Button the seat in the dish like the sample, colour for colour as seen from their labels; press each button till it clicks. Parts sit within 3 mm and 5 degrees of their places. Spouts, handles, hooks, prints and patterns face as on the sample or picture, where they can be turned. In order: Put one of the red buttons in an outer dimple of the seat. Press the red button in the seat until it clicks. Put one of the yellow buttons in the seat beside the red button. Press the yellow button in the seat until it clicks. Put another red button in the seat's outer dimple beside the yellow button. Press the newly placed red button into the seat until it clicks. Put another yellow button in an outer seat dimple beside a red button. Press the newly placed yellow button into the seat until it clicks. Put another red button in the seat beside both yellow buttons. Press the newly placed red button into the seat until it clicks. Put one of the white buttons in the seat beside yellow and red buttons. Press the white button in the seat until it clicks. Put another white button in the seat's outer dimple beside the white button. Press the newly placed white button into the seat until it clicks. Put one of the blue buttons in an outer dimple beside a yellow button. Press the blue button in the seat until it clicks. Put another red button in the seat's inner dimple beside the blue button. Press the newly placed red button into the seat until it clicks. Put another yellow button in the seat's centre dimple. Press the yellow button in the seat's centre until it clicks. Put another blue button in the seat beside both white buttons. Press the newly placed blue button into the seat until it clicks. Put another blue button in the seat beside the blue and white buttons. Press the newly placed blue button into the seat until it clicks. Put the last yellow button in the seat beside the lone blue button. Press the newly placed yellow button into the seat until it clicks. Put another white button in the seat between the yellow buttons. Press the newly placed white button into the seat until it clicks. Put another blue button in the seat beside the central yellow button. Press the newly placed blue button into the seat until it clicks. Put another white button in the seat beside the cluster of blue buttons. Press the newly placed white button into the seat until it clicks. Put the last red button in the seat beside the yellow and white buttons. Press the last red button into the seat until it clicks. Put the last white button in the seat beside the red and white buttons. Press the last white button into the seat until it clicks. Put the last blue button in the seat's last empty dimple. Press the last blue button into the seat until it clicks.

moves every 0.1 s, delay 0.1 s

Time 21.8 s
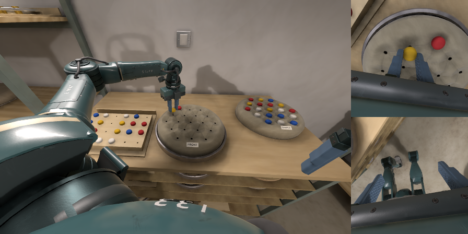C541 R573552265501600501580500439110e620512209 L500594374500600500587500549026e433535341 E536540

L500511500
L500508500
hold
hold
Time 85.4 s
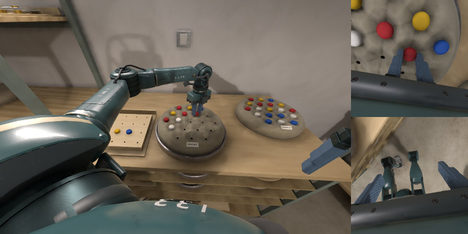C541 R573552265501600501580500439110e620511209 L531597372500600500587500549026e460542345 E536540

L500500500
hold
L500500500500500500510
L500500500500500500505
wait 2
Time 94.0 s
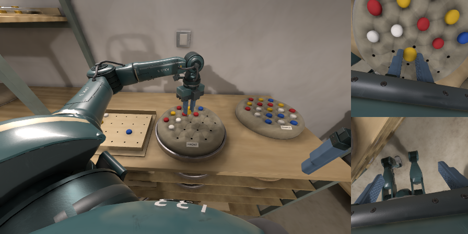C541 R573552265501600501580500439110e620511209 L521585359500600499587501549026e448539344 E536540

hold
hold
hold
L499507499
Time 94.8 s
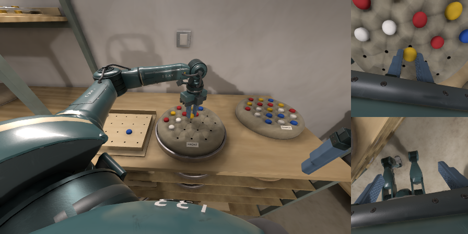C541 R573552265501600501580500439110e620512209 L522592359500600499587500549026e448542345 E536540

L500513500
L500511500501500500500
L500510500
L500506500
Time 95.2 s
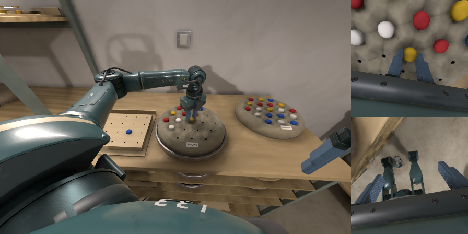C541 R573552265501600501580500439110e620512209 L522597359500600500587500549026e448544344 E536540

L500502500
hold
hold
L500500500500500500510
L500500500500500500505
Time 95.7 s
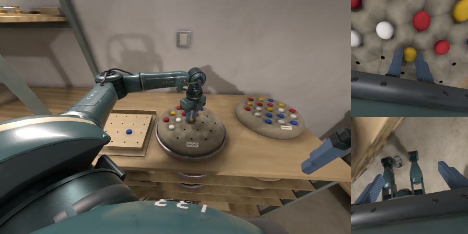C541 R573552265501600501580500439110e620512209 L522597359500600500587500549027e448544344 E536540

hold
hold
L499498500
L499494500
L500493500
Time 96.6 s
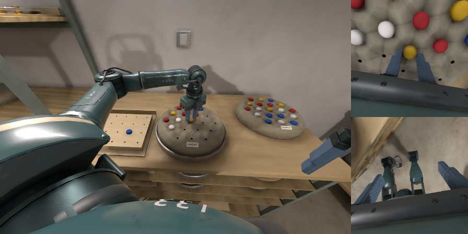C541 R573552265501600501580500439110e620511209 L522595359500600500587500549031e448543344 E536540

L500500500
hold
hold
hold
hold
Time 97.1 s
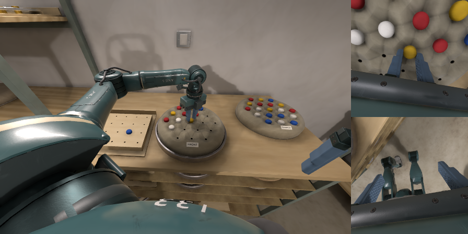C541 R573552265501600501580500439110e620511209 L522595359500600500587500549017e448543344 E536540

hold
L500501500
L500506500
L500512500
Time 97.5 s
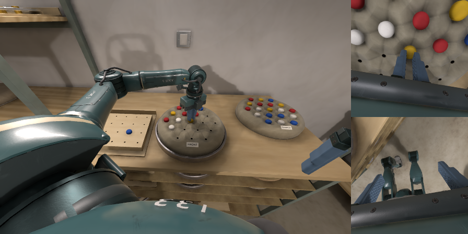C541 R573552265501600501580500439110e620511209 L522596359500600500587500549014e448543345 E536540

L499516500
L499522500
L499522500
L499522500
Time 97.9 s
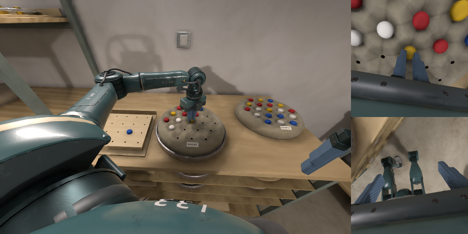C541 R574552266501600501580500439110e620512210 L523597360501600502587498549013e448544345 E536540

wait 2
L499508500
L497496499498500501528
L484488498e485491498
L468483496
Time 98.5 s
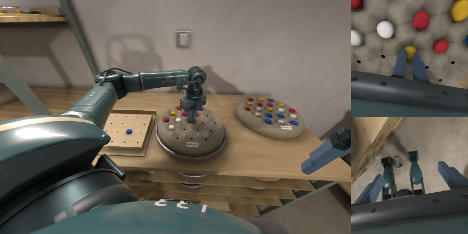C541 R573552265500600500580500439110e620511208 L521595358500600500587500549019e445542344 E536540

L456489493
L450497493
L448501493
L446501492
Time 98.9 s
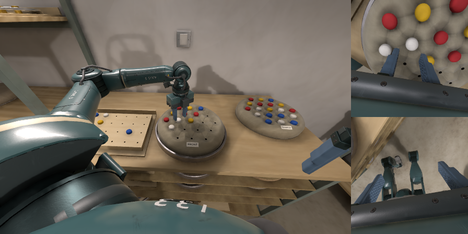C541 R573552265500600501580500439110e620511209 L502591356501600500587499549041e426541338 E536540

L447501492
L446501493
L447501493
L447501492
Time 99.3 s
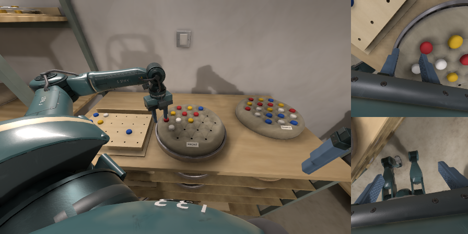C541 R573552265500600501580500439110e620511209 L479592354501600500587499549041e406541325 E536540

L447502492
L447503493
L449509494
L453516494e477499463
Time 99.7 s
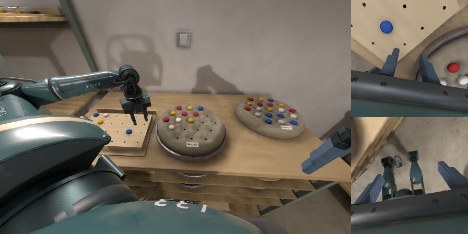C541 R573552265500600501580500439110e620511209 L457593351501600500587499549041e392539308 E536540

L468522495
L485524498
L496517500
hold
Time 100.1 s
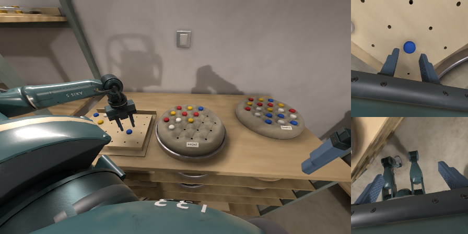C541 R573552265501600501580500439110e620511209 L445602350500600500587500549041e388539301 E536540

hold
hold
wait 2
L501500500
hold
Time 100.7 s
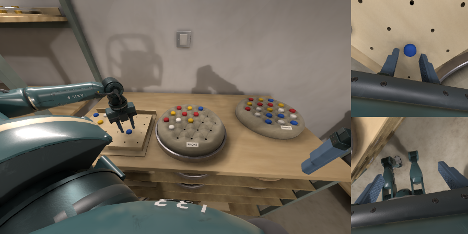C541 R573552265501600501580500439110e620511209 L445603350500600500587500549041e388539301 E536540

L501500500
hold
hold
L500507500500500500497
L499514500
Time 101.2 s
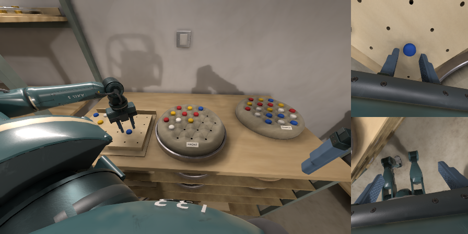C541 R573552265501600501580500439110e620511209 L446603350500600500587500549041e388539302 E536540

L499513500
L500507500500500500461
hold
L500500501
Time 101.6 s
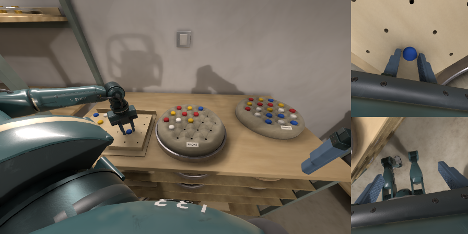C541 R573552265501600501580500439110e620511209 L446607350500600500587500549027e388539302 E536540

hold
hold
hold
L500498500
L500493500
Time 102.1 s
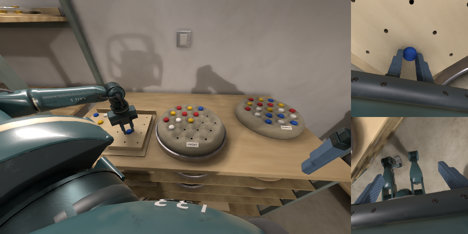C541 R573552265501600501580500439110e620511209 L446607350500600500587500549026e388539302 E536540

L500486500
L500478500
L501471500
L508462500
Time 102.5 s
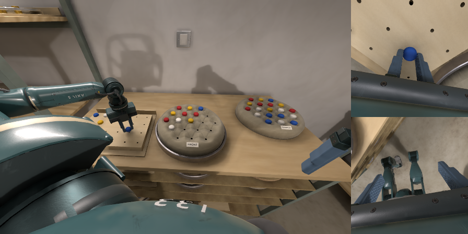C541 R573552265501600501580500439110e620511209 L446600350500600500587500549026e388539301 E536540

L517457499
L533465499
L546479499
L553491499
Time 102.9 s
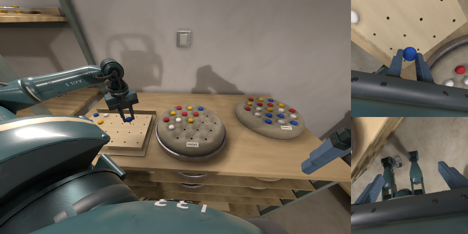C541 R573552265501600501580500439110e620511209 L455585349500600501587500549026e394539311 E536540

L555498498
L555501498
Re500500500 L556501499e541499538
L556500499
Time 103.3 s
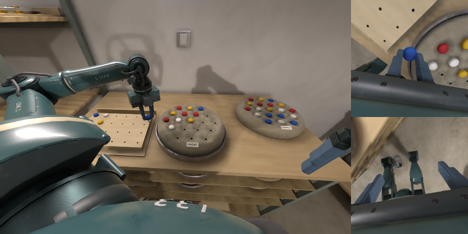C541 R573552265501600501580500439110e620511209 L476583348500600500587500549026e405540325 E536540

L555499499
L555501498
L553502498
L543504498
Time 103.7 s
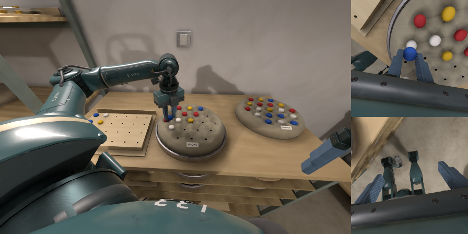C541 R573552265501600501580500439110e620511209 L502583347500600500587500549026e431540340 E536540

L531506499
L516505500
hold
hold
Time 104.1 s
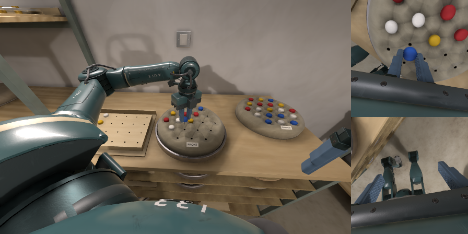C541 R573552265501600501580500439110e620511209 L513585346500600500587500549026e439540343 E536540

hold
hold
hold
L499500499
hold
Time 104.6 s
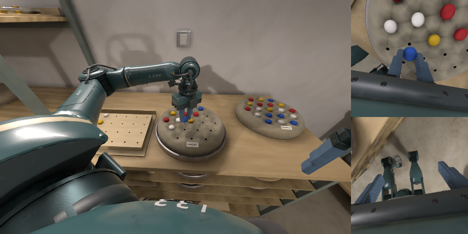C541 R573552265501600501580500439110e620511209 L513585346500600500587500549026e438540343 E536540

hold
hold
L501508500
L502515499
L501518499
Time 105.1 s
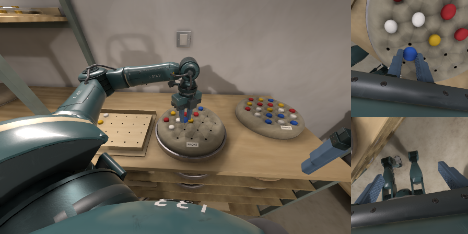C541 R573552265501600501580500439110e620512209 L513588346500600500587500549026e439542343 E536540

L500516499
L500515500
L500513500
L500512500
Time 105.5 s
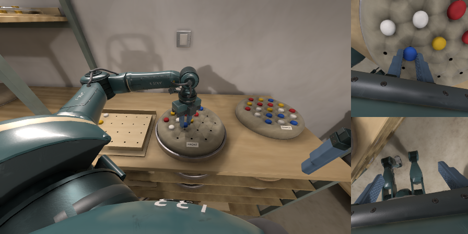C541 R573552265501600501580500439110e620512209 L514594346500600500587500549026e438544343 E536540

L500510500
hold
L500501500
hold
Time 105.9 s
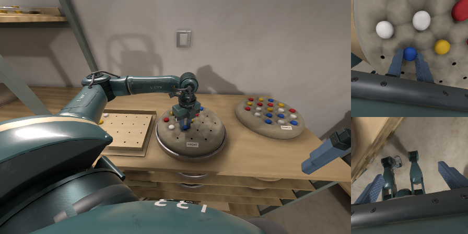C541 R573552265501600501580500439110e620511209 L514597346500600500587500549026e438545342 E536540

L500500500
L500500500500500500510
L500500500500500500505
hold
hold
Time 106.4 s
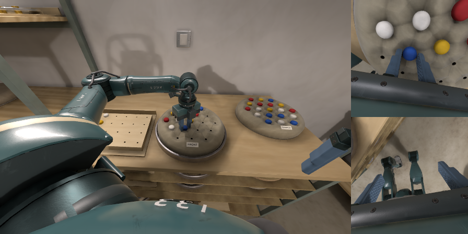C541 R573552265501600501580500439110e620511209 L514597346500600500587500549030e438545342 E536540

hold
L500497500e500495500
L500493500
L500494500
L500498500
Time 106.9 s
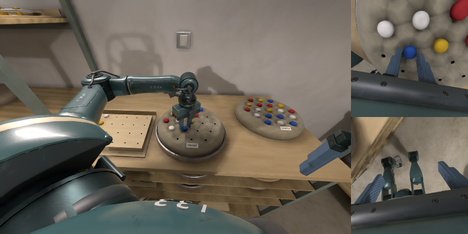C541 R573554265501600500580500439110e620512209 L514597346500600500587500549031e438545343 E536540

hold
hold
L500500500500500500483
hold
hold
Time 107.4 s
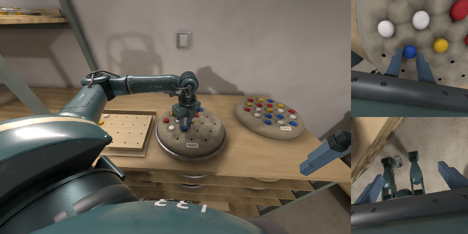C541 R573553265501600501580500439110e620512209 L514597346500600500587500549024e438545343 E536540

hold
L500501500
L500505500
L500511500
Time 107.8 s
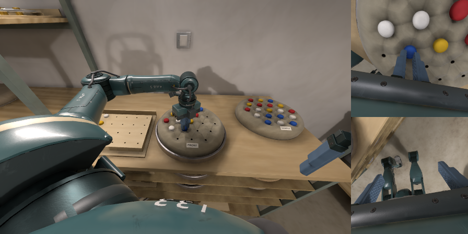C541 R573553265501600501580500439110e620512209 L514597346500600500587500549014e438545343 E536540

L500515500
L499520500
L499520500
L499520500
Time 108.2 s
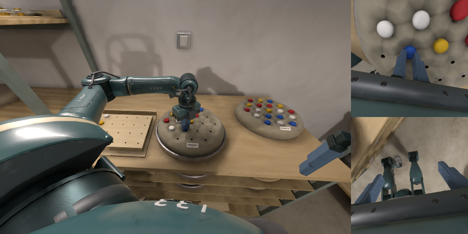C541 R574554266501600501580500439110e621512210 L514598347501600501587498549013e438546343 E536540

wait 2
L499507500
L497496500498500501528
L483488499
L467483497500500500500
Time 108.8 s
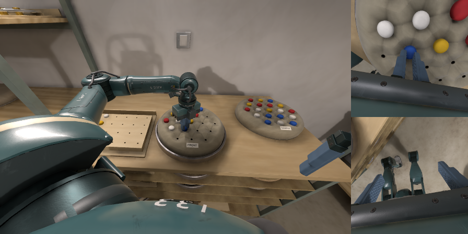C541 R573553265500600500580500439110e620512208 L512596346500600500587500549021e435544342 E536540

L453489496
L447497496
L444500496
L444500496
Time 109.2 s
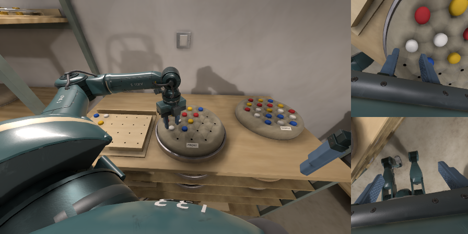C541 R573553265501600501580500439110e620512209 L493593345500600500587500549041e415542332 E536540

L443501496
L444501496
L444501496
L444501496
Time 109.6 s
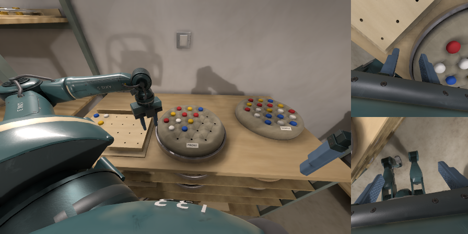C541 R573553265500600501580500439110e620512209 L469593343500600500587500549041e396539314 E536540

L444501496e470496451
L444500496e475497450
L445500496
L443501496
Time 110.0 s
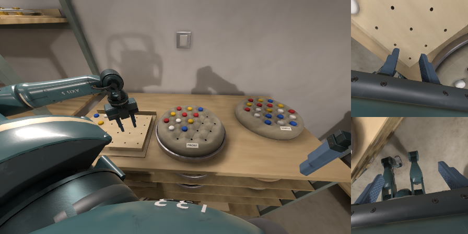C541 R573554265501600501580500439110e620512209 L445594342500600500587500549041e384538293 E536540

L444501496
L445501496
L445501496e496499466
L443500496e498501470
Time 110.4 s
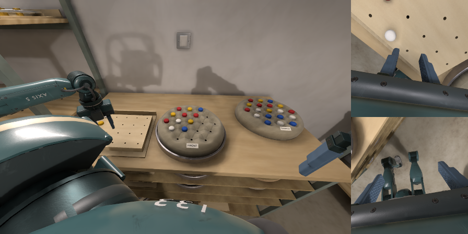C541 R573554265501600501580500439110e620512209 L421594341500600500587500549041e381536275 E536540

L444500496e499500474
L445502496e500500480
L446508496
L449515497
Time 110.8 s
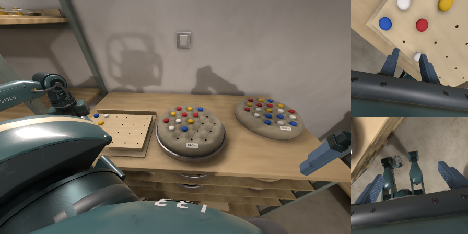C541 R573553265501600501580500439110e620512209 L397594340500600500587500549041e380536266 E536540

L465522498
L483525499
L496517500
L500506500
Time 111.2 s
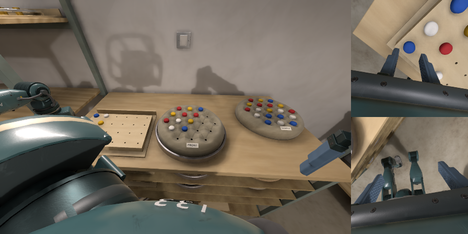C541 R573553265501600501580500439110e620512209 L385603339500600500587500549041e380536265 E536540

hold
hold
L500508500500500500497e500504502
L499514500e499507502
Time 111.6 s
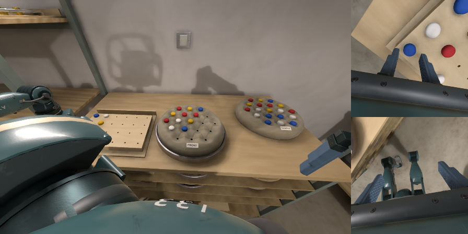C541 R573553265501600501580500439110e620512209 L385604339500600500587500549040e380537265 E536540

L499513500
L500507500500500500461
hold
hold
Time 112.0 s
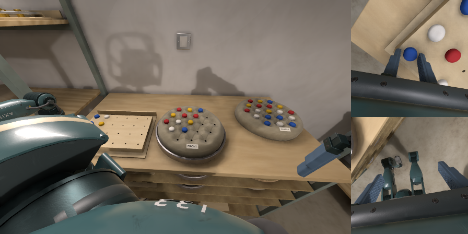C541 R573555266501600501580500439110e621513209 L384610339500600500587500549027e380540266 E536540

L500499500
hold
hold
L500499500
L500493500
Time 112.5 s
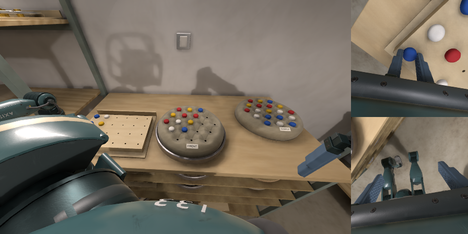C541 R573555265501600501580500439110e621513209 L384610339500600500587500549026e380540266 E536540

L500486500
L500478500
L502470500e501495497
L509461500e501493499
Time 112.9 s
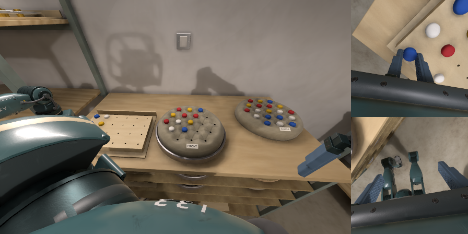C541 R573554265501600501580500439110e620512209 L385600339500600500587500549026e380536265 E536540

L519456500e501492501
L533465500e500493503
L548480499e500496508
L556492499e499499511
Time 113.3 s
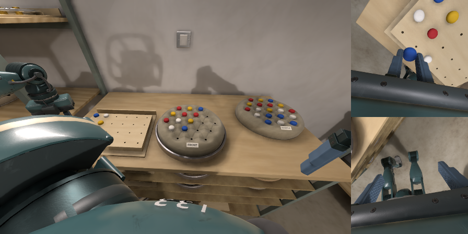C541 R573553265501600501580500439110e620512209 L398585339499600500587501549026e381533266 E536540

L558498498e500500518
L557500499e500500522
L558501499e501501528
L558500499e503502534
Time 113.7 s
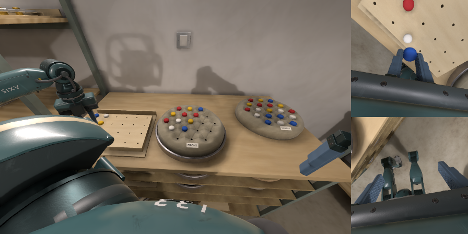C541 R573553265501600500580500439110e620512209 L422584338499600500587501549026e381533275 E536540

L558501498e505504539
L558501498
L558500499
L558500499
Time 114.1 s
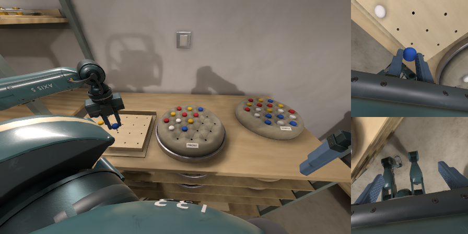C541 R573553265501600501580500439110e620512209 L447585336499600500587501549026e385535294 E536540

L557500499
L558500498
L557500498
L557500499
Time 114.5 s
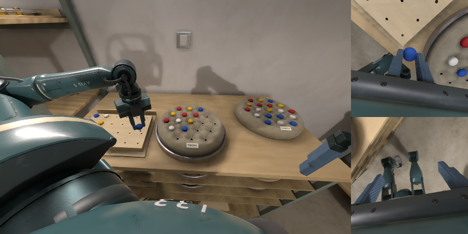C541 R573553265501600501580500439110e620512209 L471585335499600500587501549026e399539318 E536540

L557501499
L558501498e555509543
L556501498
L546503499
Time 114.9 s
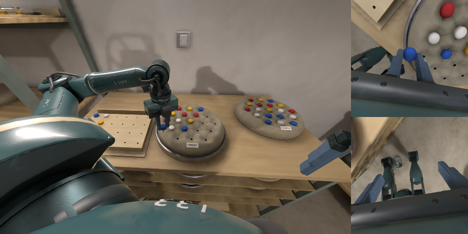C541 R573553265501600501580500439110e620512209 L495584334499600500587501549026e422543336 E536540

L534507499
L518506499
hold
hold
